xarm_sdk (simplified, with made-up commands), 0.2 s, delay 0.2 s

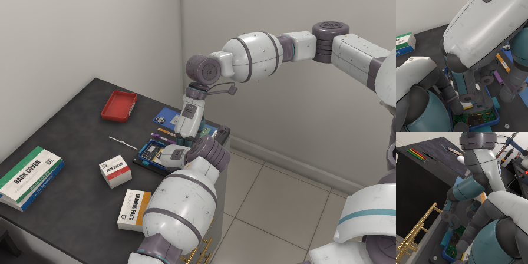R 623 -82 949, 0 5 -100, -3 100 5, 6, tips 21 35 153, 25 68 152, 9 55 93. L 614 -23 921, 1 -28 -96, -99 -10 2, 6, tips 24 -38 133, 27 -73 136, 8 -55 79. Base. Camera 217 629 1911, 32 -60 -73, -88 -47 0
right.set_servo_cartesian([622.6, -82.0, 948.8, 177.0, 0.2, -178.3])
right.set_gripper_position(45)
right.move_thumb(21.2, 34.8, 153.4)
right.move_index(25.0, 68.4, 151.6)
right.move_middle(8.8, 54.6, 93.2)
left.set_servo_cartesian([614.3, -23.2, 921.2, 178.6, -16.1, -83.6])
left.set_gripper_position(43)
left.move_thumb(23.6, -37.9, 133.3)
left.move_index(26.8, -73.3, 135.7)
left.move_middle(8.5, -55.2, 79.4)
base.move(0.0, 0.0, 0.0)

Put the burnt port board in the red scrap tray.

right.set_servo_cartesian([626.5, -113.7, 971.9, 177.1, 0.1, -178.2])
right.set_gripper_position(87)
right.move_thumb(21.5, 35.3, 152.7)
right.move_index(22.5, 80.3, 154.7)
right.move_middle(8.8, 54.6, 93.3)
left.set_servo_cartesian([614.1, -23.8, 920.9, 178.6, -16.1, -83.6])
left.set_gripper_position(0)
left.move_thumb(25.2, -41.9, 131.8)
left.move_index(27.2, -70.3, 134.0)
left.move_middle(8.5, -55.7, 78.8)
base.move(0.0, 0.2, 0.0)
